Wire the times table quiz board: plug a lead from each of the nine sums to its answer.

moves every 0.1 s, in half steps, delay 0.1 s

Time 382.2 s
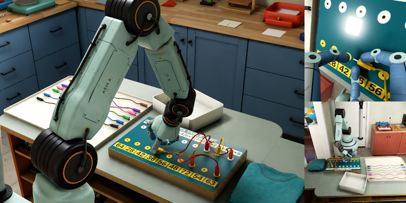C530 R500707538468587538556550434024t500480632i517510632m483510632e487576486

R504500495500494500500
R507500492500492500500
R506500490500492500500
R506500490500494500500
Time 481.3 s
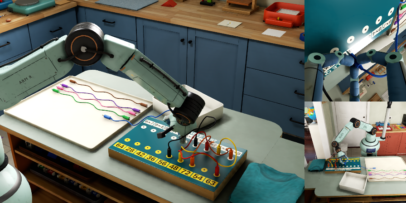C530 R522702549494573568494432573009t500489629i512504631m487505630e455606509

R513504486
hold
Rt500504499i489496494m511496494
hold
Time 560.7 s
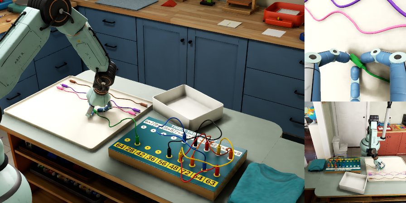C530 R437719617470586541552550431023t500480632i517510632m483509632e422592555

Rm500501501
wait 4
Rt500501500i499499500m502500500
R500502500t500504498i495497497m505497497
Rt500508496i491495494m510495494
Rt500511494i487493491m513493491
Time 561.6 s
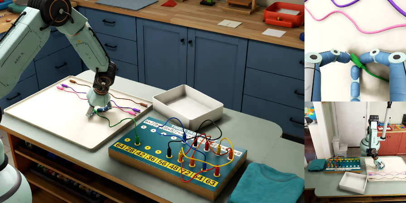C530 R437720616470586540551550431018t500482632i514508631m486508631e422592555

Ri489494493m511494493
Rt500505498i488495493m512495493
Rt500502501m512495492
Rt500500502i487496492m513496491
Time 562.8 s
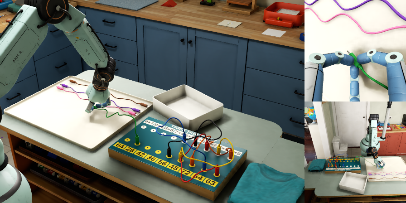C530 R437715617470586541551550431010t500488630i513505630m487506631e420589554

Rt500499501i491500495m510499494
Rt500502499i489499493m511498493
Rt500503498i488498492m512497492
hold
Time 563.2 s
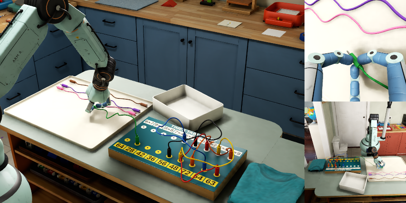C530 R437715617470586541551550431011t500487630i512506630m488506630e420589554

Rt500502499
Rt500501500
hold
hold
R502490499499500498500
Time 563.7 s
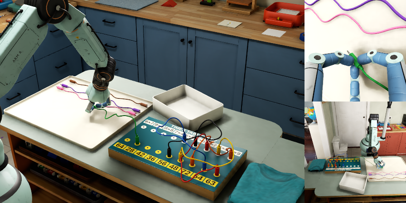C530 R437715617470586541551550431010t500489629i512506630m488506630e420589554

R504478498497500495500t500500501
R508460493492498489500m513498491
R514446488488496482500
R526436477482494476500
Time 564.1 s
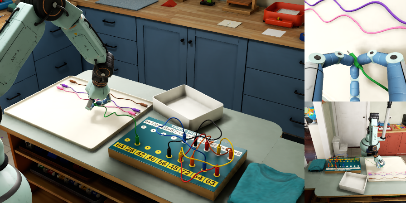C530 R438710616474589538554546430010t500488630i512506630m488506630e417585552

R539432463478492471500
R554436453474492469500
R565446444474492469500t500500501
R574458435473490467500i488499492
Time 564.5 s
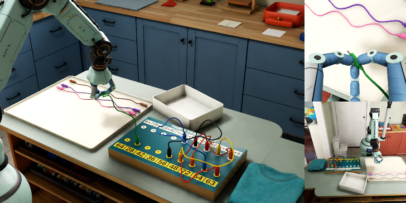C530 R447696608492597523565523427010t500488630i512506630m488506630e409576545

R579470432471490468500t500499501m512498492
R581484431469490469500i489499493
R578500430469492469500m511499493
R578512430469492469500i488499492m512498492
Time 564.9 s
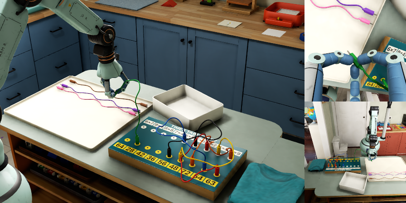C530 R465689593514599503572492431011t500487631i512506630m488506630e408572541

R576520431470492471500
R576524431469492472500
R578524430466492471500
R579524432469492472500
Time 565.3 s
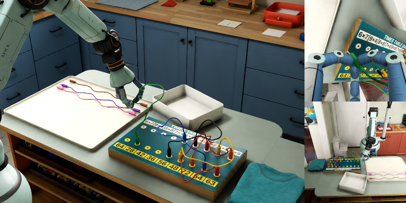C530 R482692577536592483571462441011t500487631i512506630m488506630e412576543

R577524436472492474500m513498491
R574526439475494479500
R570526448481496485500
R567526455488498491500
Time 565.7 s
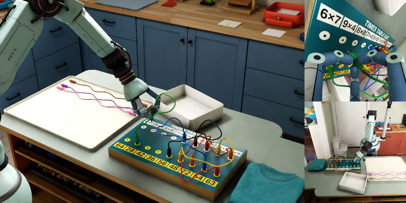C530 R500696563553579468565438455011t500487631i512506630m488506630e420582545

R560522463
R548516472
R536512478499500498500
R525508487
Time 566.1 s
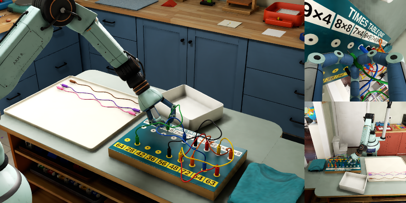C530 R513701555556575465562434458011t500487631i512506630m488506630e428589545

R516504491t500506497i489495494m511495494
hold
R502500499
Ri490495494m510495494
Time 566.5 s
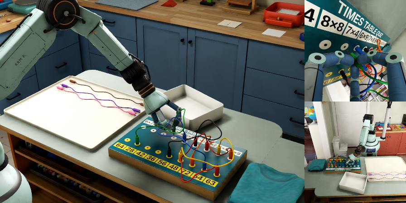C530 R517702553557574465562433459009t500489630i512506631m488506631e430590544

Rt500502500i492497495m509496495
Rt500499502i494498497m506498497
R500504500i495499498m505499498
R501508502501500502500t500498502i496500498m504500498
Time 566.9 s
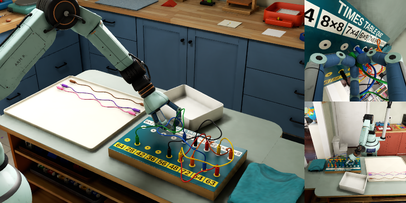C530 R517702553557574465562433459008t500491629i512505632m488505632e430590544

R499508503502500504500t500498502i497500499
R499508503m503500499
R500504500
hold
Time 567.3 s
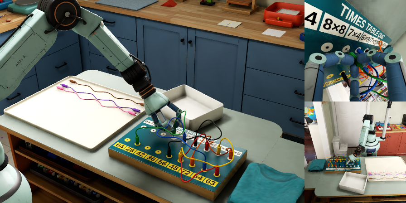C530 R517704553556576465563435458009t500489631i512505633m488505633e431591544

Rt500497501i500502500m500502500
hold
Rt500498501i499502500m501502500
Ri499502499
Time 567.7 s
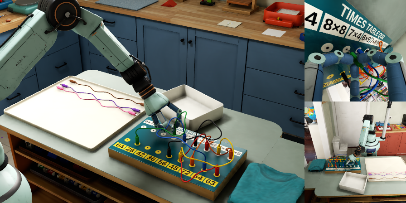C530 R517704553556576465563435458012t500486632i513507633m487507633e431591544

Rm501501499
Rm502501499
Ri498500499
Rm502500499
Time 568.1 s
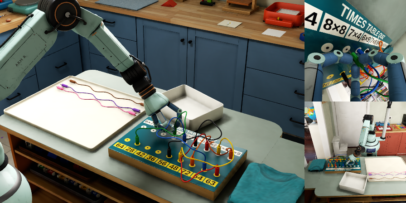C530 R517704553556576465563435458014t500486633i513508633m487508633e431591544

Ri498499499
Rm502499499
Ri497499499
Ri497499499
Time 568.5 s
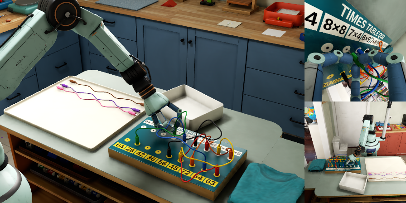C530 R517704553556576465563435458013t500486633i513508633m488508633e431591544

Rm502499499
Rm502499499
hold
Ri497499499
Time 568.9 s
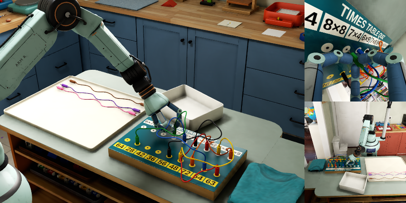C530 R517704553556576465563435458013t500486633i513507633m487507633e431591544

hold
R500502500
R498504501
R498504501m503499499
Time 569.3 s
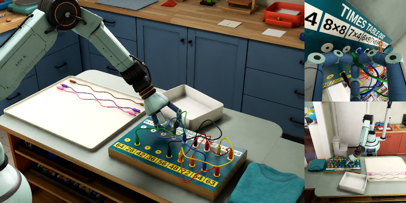C530 R517704553556576465563435458012t500486633i512507633m487507633e431591544

R498504501
R500506500
Ri497500498m503500498
R498504501m504500498
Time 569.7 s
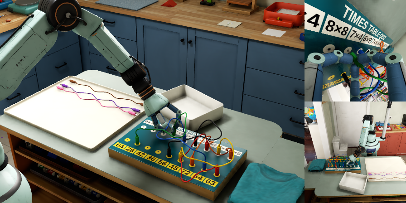C530 R516705554556576465563435458012t500486633i512507633m487507633e431592545

R498504501
R498504501
hold
hold
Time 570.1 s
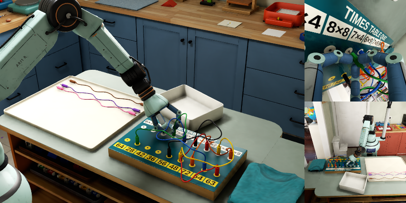C530 R516706554556575465563434458013t500486633i513507633m488507633e431592545

R500502500501500502500
R502502499507500508500
R502500499511502517500
R502500499515502524500
